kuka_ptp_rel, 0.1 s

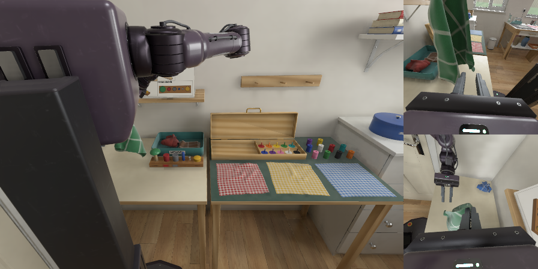R joints 94 60 -104 130 -33 -9 67, 451 -33 1215, 37 64 -68, 93 -20 32, 2. L joints 36 49 -61 84 -58 38 9, 408 92 1039, -17 -91 -38, -98 19 -1, 23. Torso joints 945. Base. Camera -431 -201 1482, 86 -19 -48, -22 -97 -2

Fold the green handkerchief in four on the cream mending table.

R: GRIP(0.0)
